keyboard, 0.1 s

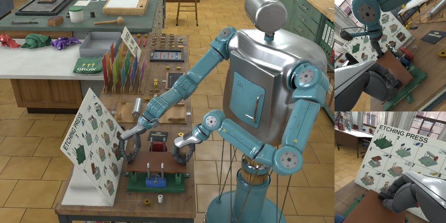R -147 866 1043, -1 91 -42, -100 0 3, 8, tips 15 34 123, 21 57 125, 4 58 124. L 65 866 1034, 0 100 0, 100 0 -2, 8, tips 15 -34 124, 24 -56 126, 6 -57 125. Base. Camera 949, 0 53 85, 100 0 0

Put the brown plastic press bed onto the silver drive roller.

R> f1 x8 thumb -1 -10 4 index 0 5 2 middle 0 2 1 L> f1 x8 thumb -1 10 4 index 1 -4 2 middle 0 -5 3
